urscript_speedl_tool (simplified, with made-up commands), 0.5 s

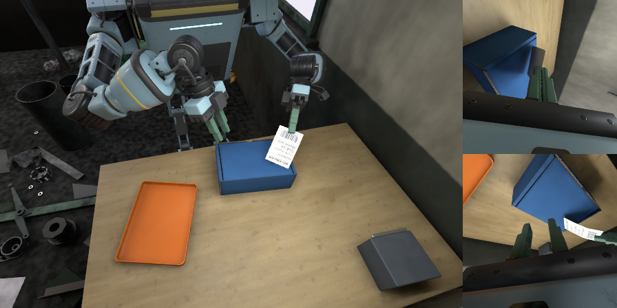R -14 427 413, 36 91 -20, 49 0 87, 28. L 198 469 470, -19 51 -84, -12 -86 -49, 0. Base. Camera 1483, 2 78 62, 100 -3 0

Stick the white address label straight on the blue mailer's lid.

right: speedl(in_tool([-0.008, -0.015, 0.048, 0.03, 0.00, 0.04]), a=5)
right: rq_move(190)
left: speedl(in_tool([-0.116, 0.006, 0.024, -0.38, 0.57, -0.23]), a=5)
left: rq_move(255)
set_base([0.000, 0.000, 0.000])
